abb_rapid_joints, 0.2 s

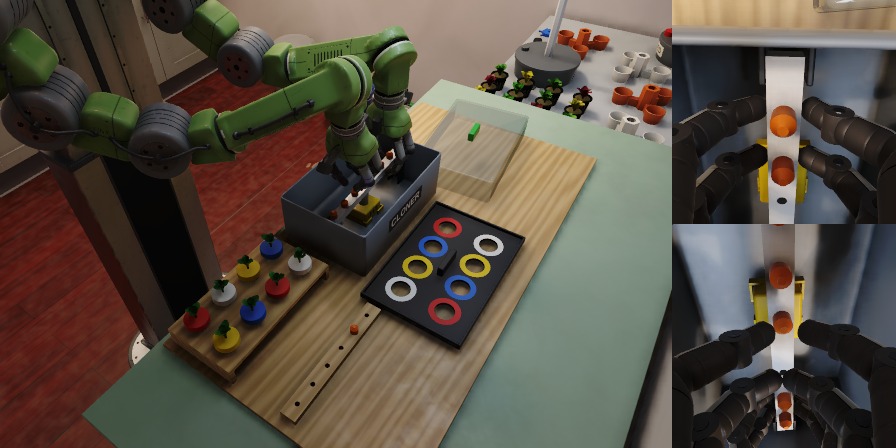R joints -40 8 43 61 146 132 -3, 429 174 133, -6 26 -96, -100 0 7, 13, tips 19 -13 144, 18 17 145, -18 6 146, -18 -9 146. L joints 14 -30 72 64 130 135 -66, 429 288 93, 0 0 -100, 100 -1 0, 20, tips 18 18 146, 18 -18 146, -18 -18 146, -18 18 146. Torso joints 803. Base. Camera 857 -464 774, -43 56 -71, 82 58 -3
T_ROB_R: MoveAbsJ [-40.0,8.3,42.9,60.7,146.0,131.8,-3.3], vmax, fine, tool0;
T_ROB_R: g_MoveTo 13.3;
T_ROB_R: Set_thumb [18.7,-12.6,143.5];
T_ROB_R: Set_index [18.4,16.7,145.5];
T_ROB_R: Set_middle [-18.4,6.1,146.0];
T_ROB_R: Set_ring [-18.4,-9.4,145.9];
T_ROB_L: MoveAbsJ [14.5,-30.1,72.5,64.1,129.5,135.3,-65.5], vmax, fine, tool0;
T_ROB_L: g_MoveTo 19.8;
T_ROB_L: Set_thumb [18.4,17.5,145.7];
T_ROB_L: Set_index [18.4,-18.3,146.1];
T_ROB_L: Set_middle [-18.4,-18.2,146.1];
T_ROB_L: Set_ring [-18.4,17.7,145.6];
Set_torso [803.4];
Set_base [0.0,0.0,0.0];

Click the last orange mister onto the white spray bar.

T_ROB_R: MoveAbsJ [-36.7,0.0,51.5,63.3,138.0,140.6,-12.6], vmax, fine, tool0;
T_ROB_R: g_MoveTo 29.6;
T_ROB_R: Set_thumb [18.7,-22.0,145.5];
T_ROB_R: Set_index [18.4,24.0,146.5];
T_ROB_R: Set_middle [-18.4,21.8,146.4];
T_ROB_R: Set_ring [-18.4,-22.1,146.0];
T_ROB_L: MoveAbsJ [12.3,-31.0,78.5,62.3,125.1,141.8,-67.9], vmax, fine, tool0;
T_ROB_L: g_MoveTo 30.6;
T_ROB_L: Set_thumb [18.4,23.3,145.6];
T_ROB_L: Set_index [18.4,-22.8,146.3];
T_ROB_L: Set_middle [-18.4,-22.2,146.3];
T_ROB_L: Set_ring [-18.4,21.8,145.8];
